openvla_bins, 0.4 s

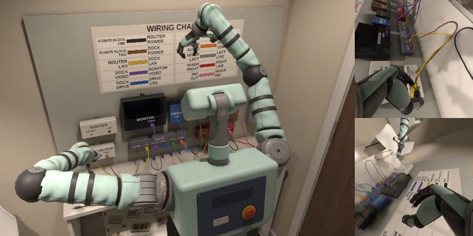R 50 -274 1125, 12 49 87, -98 19 4, 31, tips 13 17 105, 17 61 105, 4 61 105. L -394 206 1178, -51 56 65, -53 40 -75, 4, tips 16 -27 90, 15 -50 92, 5 -38 53. Base. Camera 921, 1 -88 -48

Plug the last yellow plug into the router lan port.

128 128 128 128 128 128 97 128 128 128 128 128 128 128 128 128 151 85 128 127 178 154 0 128 128 128 128 128 128 128 128 128 128 128 128
